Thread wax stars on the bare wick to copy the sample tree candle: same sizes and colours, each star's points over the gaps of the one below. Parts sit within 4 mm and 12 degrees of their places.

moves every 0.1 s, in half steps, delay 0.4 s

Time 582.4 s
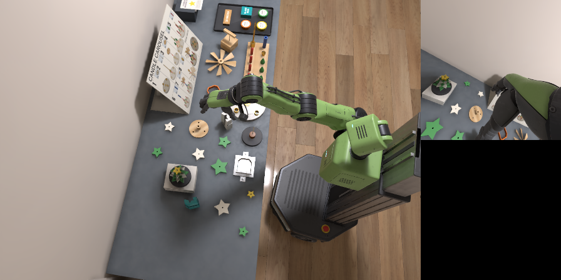C568 R497754382500600500404500529096t515488623i521606624m504606625r487607622e575754387

hold
Rm500498500
Ri498500500m500481499r500489501
Ri496500500m500456485r500458494
Ri495500500m502444462r502436467
Rm502458456r503448447
Ri498500500m502481468r502476456
Rr501496478
Rm500499494r500499493
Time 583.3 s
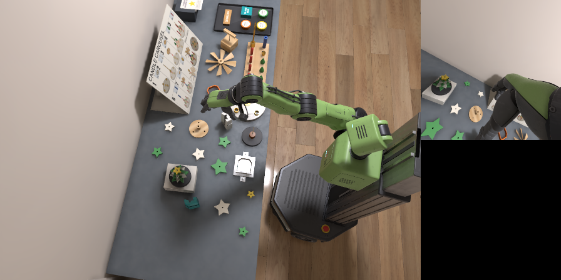C568 R497754382500600500404500529086t515488623i518605624m504574618r487579620e575754387

Rm500500495r500500495
R500498500r500501496
R500494500e500494500
R500486500e500486500
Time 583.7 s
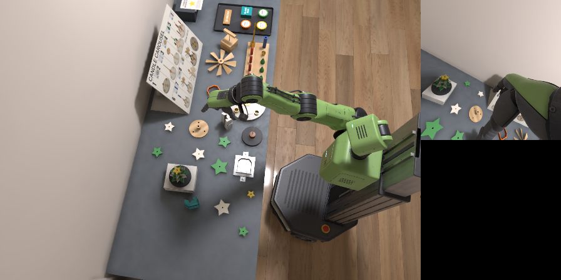C568 R497754382500600500404500529071t515488623i516605624m506543579r490540571e575754387

R500478500e500478500
R500474500e500472500
R500468500e500466500
R500460500e500462500
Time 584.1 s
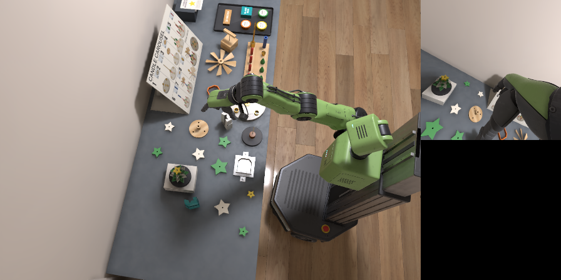C568 R498753382500600500404500529072t515488623i516605624m506544574r490540566e575753387

R500454500e500456500
R498450500e502452500
R498446500e504450498
R500444498e504450498
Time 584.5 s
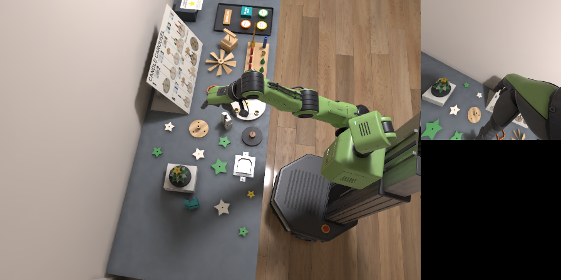C568 R498746382500600500404500529072t515488623i516605624m506544574r490540566e575748387

R500446498e502452500
R498454500e500456500
R496454500e500456500
R496454500e500454500
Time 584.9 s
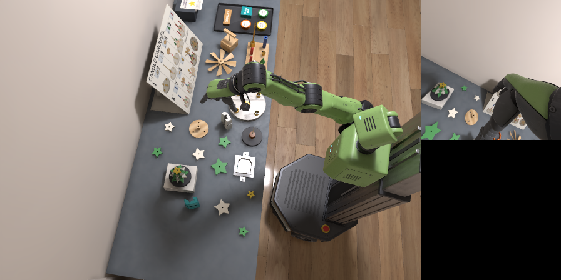C568 R498735382499600500404499529072t515488623i516605624m506544574r490540566e575737387

R498448500e502452500
R498450498e502454500
R498450500e502454500
R496452500e500454500
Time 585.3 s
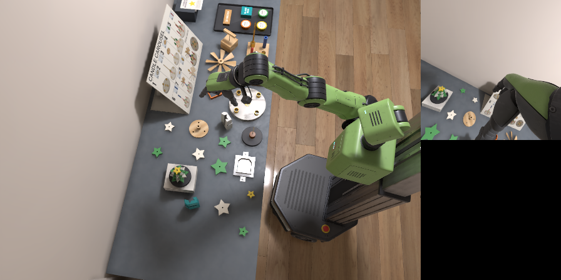C568 R498725382499600500404499529072t515488623i516605624m506544574r490540566e575727387

R498454500e500456500
R498454500e500456500
R498452498e500454500
R498450498e502454500
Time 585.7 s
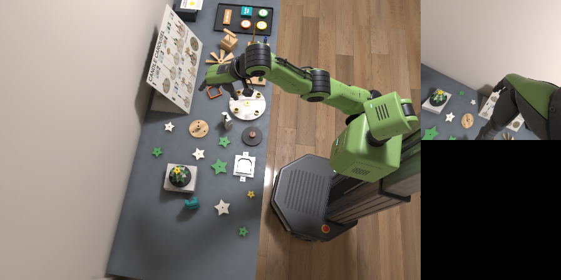C568 R498715382499600500404499529072t515488623i516605624m506544574r490540566e575717387

R498450500e502454500
R498452500e500454500
R498452500e500454500
R498452500e500454500
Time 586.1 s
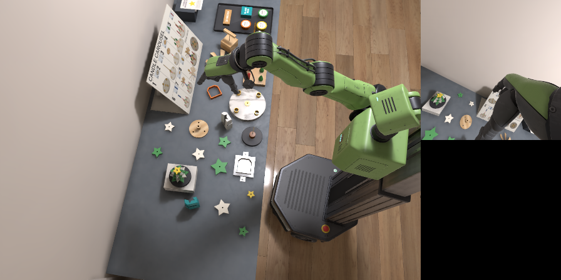C568 R498705382499600500404499529072t515488623i516605624m506544574r490540566e575707387

R498452500e502454500
R498452500e502454500
R498452500e500454500
R498452500e500454500
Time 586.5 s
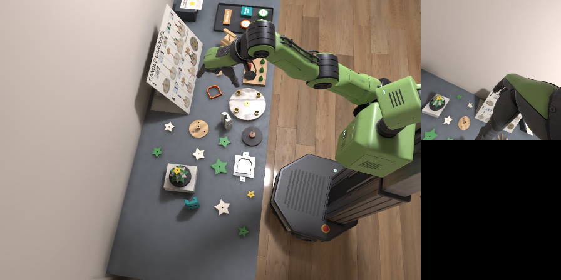C568 R498695382499600500404499529072t515488623i516605624m506544574r490540566e575697387

R498450500e502454500
R498452498e500454500
R498452498e500456500
R498452500e500454500
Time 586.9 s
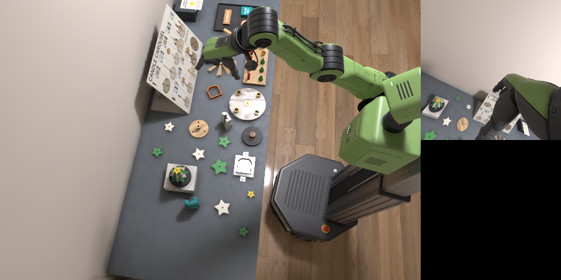C568 R498685382499600500404499529072t515488623i516605624m506544574r490540566e575687387

R498450500e502454500
R498450500e502454500
R498452500e500454500
R498454500e500456500
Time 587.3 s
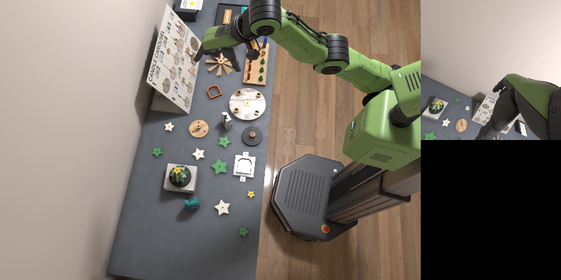C568 R498675382499600500404499529072t515488623i516605624m506544574r490540566e575677387

R498454500e500456500
R498456500e500456500
R498462498e498458500
R498470498e498466500
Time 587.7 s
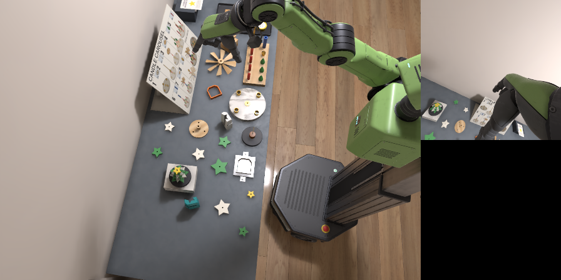C568 R498665382499600500404499529072t515488623i516605624m506544574r490540566e575667387

R500476500e500474500
R500482500e500484500
R502488500
hold
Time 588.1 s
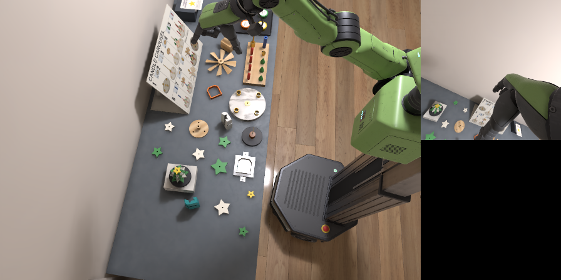C568 R498657382500600500404500529072t515488623i516605624m506544574r490540566e575658387

hold
R500498500
hold
hold
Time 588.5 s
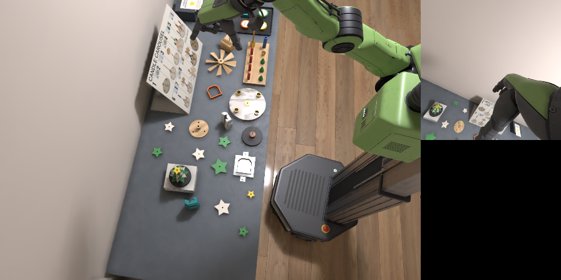C568 R497654382500600500404500529072t515488623i516605624m506544574r490540566e575654387

B500500501
B500500506
B500500515
B500500526
R498500496 B500500535
B500500543
R500500496 B500500552
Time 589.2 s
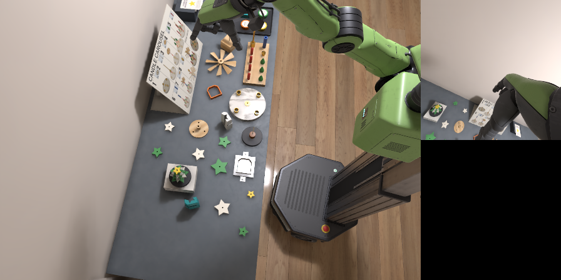C568 R497653381500600500404500528072t515488623i516605624m506544574r490540566e574654387

B500500559
B500500565
R500500498 B500500571
B500500576
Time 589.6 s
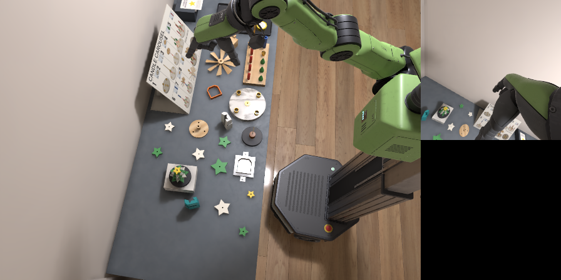C568 R495654366500600500402500519072t515488623i516605624m506544574r490540566e571654380

B500500579
B500500581
R502498498 B500500583
B500500583
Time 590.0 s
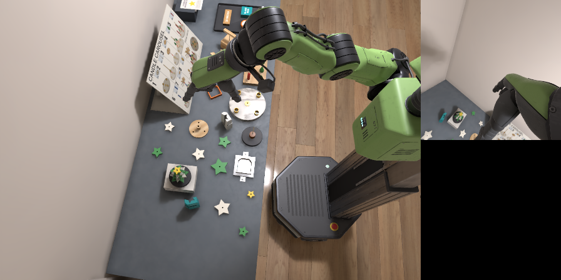C568 R495654338500600500400500500072t515488623i516605624m506544574r490540566e568654366

B500500582
B500500579
B500500576
B500500571
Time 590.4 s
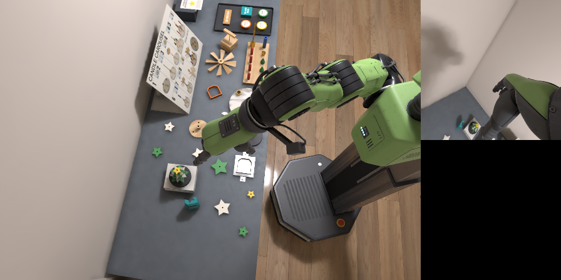C568 R503654303500600500403500476072t515488623i516605624m506544574r490540566e567654347

B500500566
B500500559
R498500502 B500500552
B500500543
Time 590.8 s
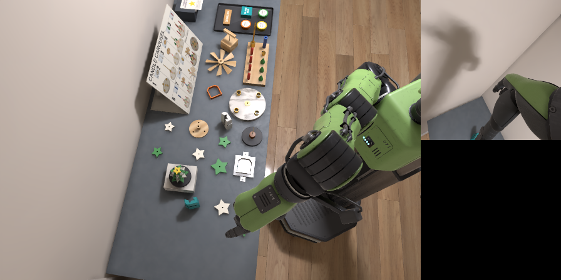C568 R519654271500600500411500454072t515488623i516605624m506544574r490540566e570654329

B500500534
R498498502 B500500525
B500500516
R498498502 B499500506
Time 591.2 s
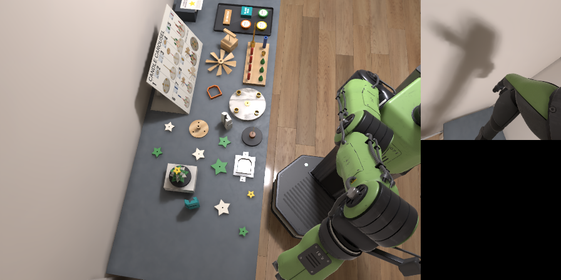C568 R536654249500600500421500439072t515488623i516605624m506544574r490540566e576654316

B491500497
B476500489
B461501483
B451501478
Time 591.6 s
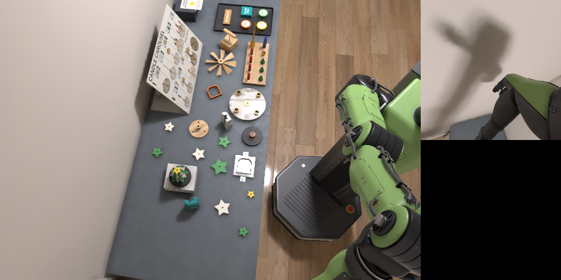C568 R544654241500600500426500433072t515488623i516605624m506544574r490540566e579654311

R513490513 B447501477
B450501479
B460501483
B476500490
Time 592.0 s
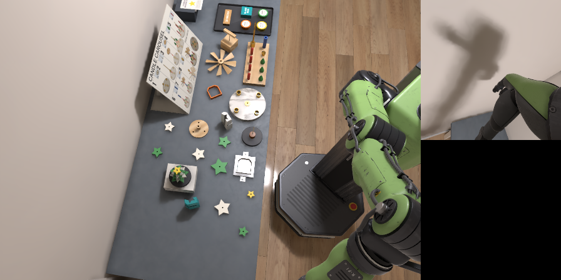C568 R546655248500600500424501435072t515488623i516605624m506544574r490540566e584654318

hold
hold
hold
hold
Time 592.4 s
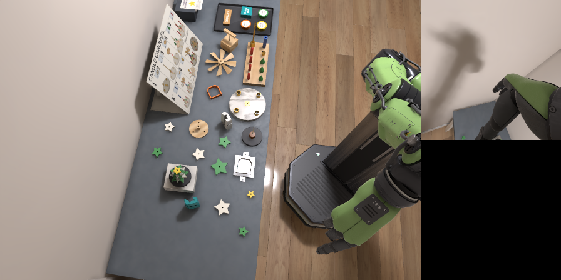C568 R558653271499600499420499439072t515488623i516605624m506544574r490540566e598654336

hold
hold
hold
hold
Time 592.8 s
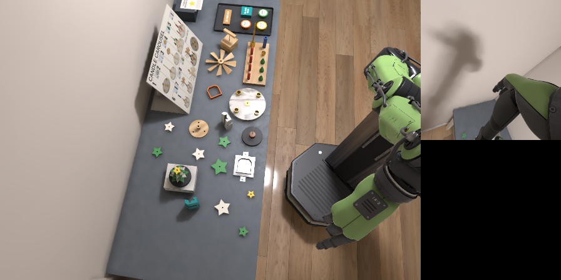C568 R558654271500600500420500440072t515488623i516605624m506544574r490540566e599654337

hold
hold
R484512503498500498500t500506502i499494502
R460526503496502494500t500512501i500489501
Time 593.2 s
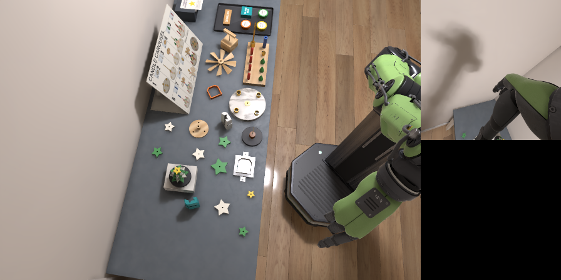C568 R559653272500600500420500440072t515488623i516605624m506544574r490540566e599654337

R433546505495504490500i500488501
R417558510493506487500t500511500i500489500
R414568518493506487500t500511500i500489500
R420574524493508489500t500504500i500495500
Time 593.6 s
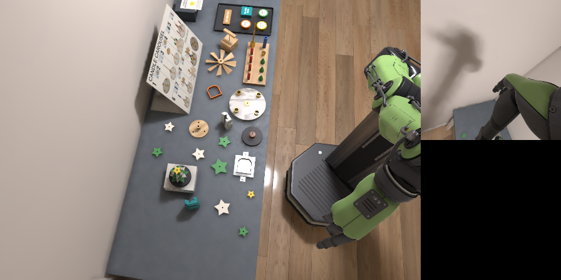C568 R558654272500600499420500440070t515489623i515604624m506544574r490540566e598655337

R428578527493510491500t501517499i501483499m500500498r500500498
R432580529495510492500t500504500i500497500m501500500r500500501
R435584533494512494500i500497500m500500501r500500501
R439586535494512496500i499505500m500500501r500500501
